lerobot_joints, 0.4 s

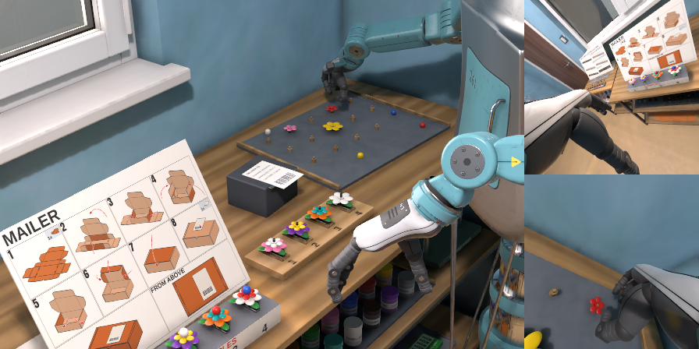R joints -20 50 28 65 30 -45 51, 231 -763 46, 0 0 -100, 28 -96 0, 20, tips 17 22 107, 17 72 108, 6 44 74. L joints 39 98 -42 129 68 -47 37, 408 387 293, 0 1 -100, -99 12 0, 96, tips 15 12 123, 21 -106 124, 4 -106 125. Torso joints 332. Base. Camera 654 1257 971, -9 -87 -49, -99 13 -4
{"right_j1.pos": -20.0, "right_j2.pos": 50.4, "right_j3.pos": 28.4, "right_j4.pos": 64.7, "right_j5.pos": 29.5, "right_j6.pos": -44.8, "right_j7.pos": 50.7, "right_grip.pos": 21, "right_thumb_x.pos": 16.5, "right_thumb_y.pos": 22.3, "right_thumb_z.pos": 106.7, "right_index_x.pos": 16.9, "right_index_y.pos": 71.6, "right_index_z.pos": 108.1, "right_middle_x.pos": 6.5, "right_middle_y.pos": 43.8, "right_middle_z.pos": 74.2, "left_j1.pos": 39.2, "left_j2.pos": 98.1, "left_j3.pos": -42.2, "left_j4.pos": 128.8, "left_j5.pos": 67.6, "left_j6.pos": -47.2, "left_j7.pos": 37.5, "left_grip.pos": 100, "left_thumb_x.pos": 15.2, "left_thumb_y.pos": 12.0, "left_thumb_z.pos": 123.1, "left_index_x.pos": 21.2, "left_index_y.pos": -105.7, "left_index_z.pos": 124.2, "left_middle_x.pos": 4.1, "left_middle_y.pos": -106.2, "left_middle_z.pos": 125.3, "t1.pos": 332.0, "forward.pos": 0.0, "left.pos": 0.0, "turn_left.pos": 0.0}

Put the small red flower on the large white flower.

{"right_j1.pos": -16.2, "right_j2.pos": 49.3, "right_j3.pos": 25.5, "right_j4.pos": 60.4, "right_j5.pos": 28.1, "right_j6.pos": -42.0, "right_j7.pos": 50.1, "right_grip.pos": 22, "right_thumb_x.pos": 16.5, "right_thumb_y.pos": 22.2, "right_thumb_z.pos": 106.6, "right_index_x.pos": 16.9, "right_index_y.pos": 71.6, "right_index_z.pos": 108.0, "right_middle_x.pos": 6.5, "right_middle_y.pos": 43.8, "right_middle_z.pos": 74.4, "left_j1.pos": 39.2, "left_j2.pos": 98.1, "left_j3.pos": -42.2, "left_j4.pos": 128.8, "left_j5.pos": 67.6, "left_j6.pos": -47.2, "left_j7.pos": 37.5, "left_grip.pos": 100, "left_thumb_x.pos": 15.2, "left_thumb_y.pos": 12.0, "left_thumb_z.pos": 123.1, "left_index_x.pos": 21.2, "left_index_y.pos": -105.7, "left_index_z.pos": 124.2, "left_middle_x.pos": 4.1, "left_middle_y.pos": -106.2, "left_middle_z.pos": 125.3, "t1.pos": 332.0, "forward.pos": 0.1, "left.pos": 0.1, "turn_left.pos": 0.0}
